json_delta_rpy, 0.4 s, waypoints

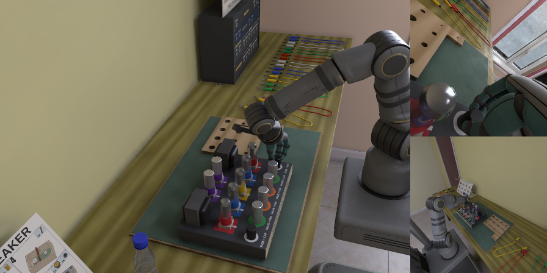R 361 67 83, 0 0 -100, -38 -93 0, 15, tips 13 24 104, 18 50 105, 4 53 105. Base. Camera 194 988 781, 32 -77 -55, -94 -35 -5

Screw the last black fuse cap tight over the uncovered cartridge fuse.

{"arm": {"position": {"x": -2.1, "y": 0.7, "z": 0.1}, "rotation": {"roll": -0.2, "pitch": 0.0, "yaw": -55.1}, "grip": 0.01, "thumb": {"thumb_x": 0.8, "thumb_y": 10.3, "thumb_z": -2.6}, "index": {"index_x": -0.1, "index_y": -6.9, "index_z": -1.9}, "middle": {"middle_x": 0.1, "middle_y": -3.3, "middle_z": -1.0}}, "base": {"forward": -0.1, "left": 0.0, "turn_left": 0.0}}
